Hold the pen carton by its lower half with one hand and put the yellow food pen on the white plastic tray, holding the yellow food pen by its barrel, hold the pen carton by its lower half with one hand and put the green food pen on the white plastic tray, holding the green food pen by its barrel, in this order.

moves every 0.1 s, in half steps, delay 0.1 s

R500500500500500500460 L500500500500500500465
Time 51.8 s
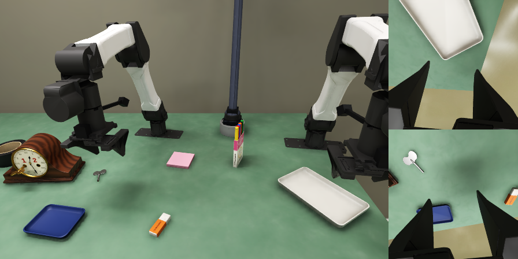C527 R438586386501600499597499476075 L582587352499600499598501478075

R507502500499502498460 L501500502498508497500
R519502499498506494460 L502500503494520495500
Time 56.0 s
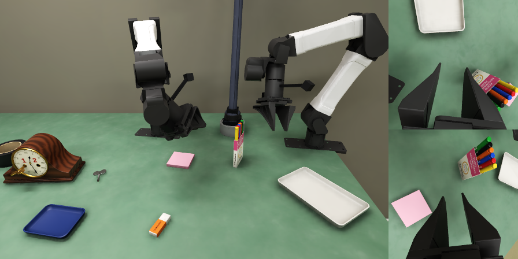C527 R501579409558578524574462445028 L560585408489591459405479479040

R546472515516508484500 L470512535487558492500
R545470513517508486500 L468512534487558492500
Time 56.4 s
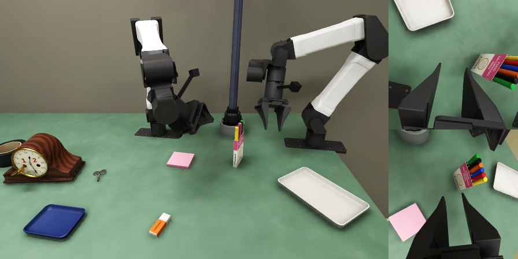C527 R507575412563572528571462440028 L556588414482590459402484510040

R541466514517506486500 L455512538486560493500
R539466515518506488500 L451514538484560494500
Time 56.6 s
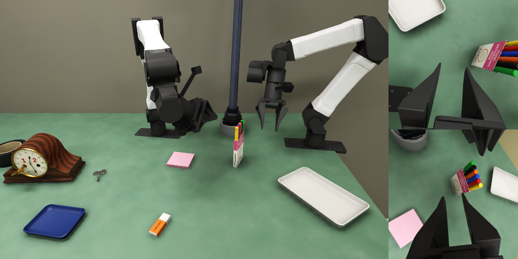C527 R510574413565570530569462439028 L554589417478589460404487524040

R539466515518504488500 L443514541483560492500
R538466513518504488500 L437514543481558494500
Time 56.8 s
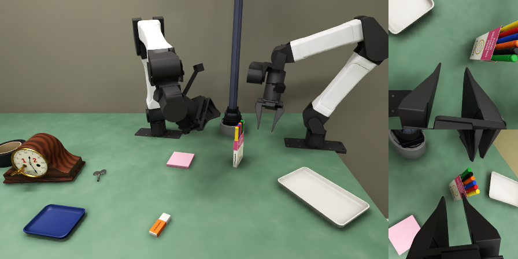C527 R513572414567567532568462438028 L551590420475588461408490537040

R534470511517504489500 L437514538482552495500
R529476507513502491500 L444512528485542496500
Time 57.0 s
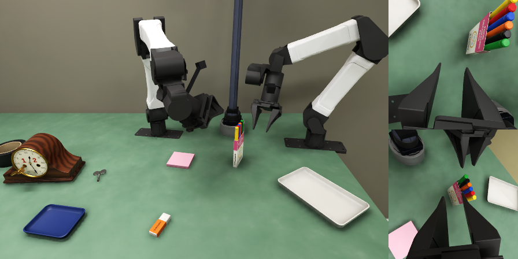C527 R515570415568564534567462437028 L548592423472588461413495550040

R522482504 L457510519489530498500
L471504510492518498500
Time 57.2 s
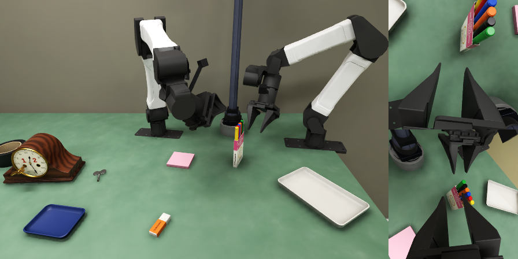C527 R517568416570562536567462436028 L544593425470587461419498558040

hold
hold
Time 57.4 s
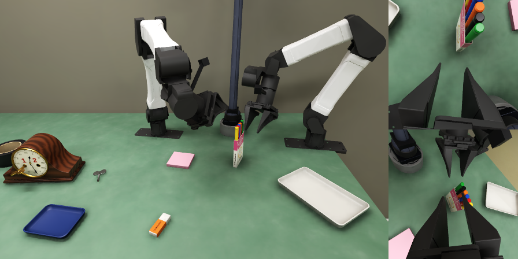C527 R518568416570562536566462435028 L542594426469587461421499561040

L488498501
L474508501503500505500
